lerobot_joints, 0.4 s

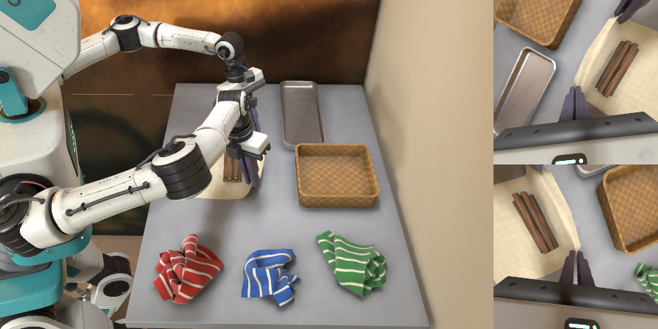R joints 111 15 -115 82 -76 71 23, 552 -61 48, 19 -1 -98, 62 -78 13, 8. L joints 95 28 -92 69 -84 74 -33, 625 131 53, 21 -23 -95, -94 -31 -13, 2. Torso joints 300. Base. Camera 249 -898 938, 24 69 -68, 95 -32 0
{"right_j1.pos": 111.4, "right_j2.pos": 14.6, "right_j3.pos": -114.5, "right_j4.pos": 81.5, "right_j5.pos": -76.3, "right_j6.pos": 70.6, "right_j7.pos": 23.3, "right_grip.pos": 6, "left_j1.pos": 94.8, "left_j2.pos": 28.1, "left_j3.pos": -91.7, "left_j4.pos": 68.7, "left_j5.pos": -84.1, "left_j6.pos": 74.4, "left_j7.pos": -32.6, "left_grip.pos": 2, "t1.pos": 299.7, "forward.pos": 0.0, "left.pos": 0.0, "turn_left.pos": 0.0}

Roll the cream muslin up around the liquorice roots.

{"right_j1.pos": 115.3, "right_j2.pos": 16.5, "right_j3.pos": -116.1, "right_j4.pos": 93.0, "right_j5.pos": -83.6, "right_j6.pos": 66.2, "right_j7.pos": 29.6, "right_grip.pos": 6, "left_j1.pos": 93.8, "left_j2.pos": 35.5, "left_j3.pos": -89.5, "left_j4.pos": 80.8, "left_j5.pos": -87.8, "left_j6.pos": 71.1, "left_j7.pos": -33.7, "left_grip.pos": 4, "t1.pos": 303.5, "forward.pos": 0.0, "left.pos": 0.0, "turn_left.pos": 0.0}
